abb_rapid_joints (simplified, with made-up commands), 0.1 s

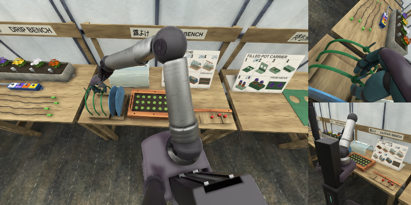R joints -8 42 35 87 7 29 -51, 501 376 204, 0 0 -100, 25 97 0, 22, tips 15 29 124, 24 66 125, 6 66 125, -10 40 66, -22 39 59. Torso joints 737. Base. Camera 9 141 787, 50 -11 -86, -21 -98 0
MoveAbsJ [-7.8,42.0,34.9,87.5,7.0,28.8,-51.2], v10, fine, tool0;
g_MoveTo 22.1;
Set_thumb [15.1,28.9,124.0];
Set_index [23.6,65.9,125.1];
Set_middle [5.9,66.1,125.0];
Set_ring [-9.8,40.4,66.1];
Set_little [-21.6,39.0,59.3];
Set_torso [737.3];
Set_base [0.0,0.0,0.0];

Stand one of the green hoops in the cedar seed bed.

MoveAbsJ [-7.9,43.4,34.8,88.0,6.7,27.0,-51.8], v150, fine, tool0;
g_MoveTo 19.2;
Set_thumb [15.1,30.8,124.0];
Set_index [23.6,64.6,125.1];
Set_middle [5.9,64.4,125.0];
Set_ring [-9.8,40.4,64.2];
Set_little [-21.0,39.0,58.2];
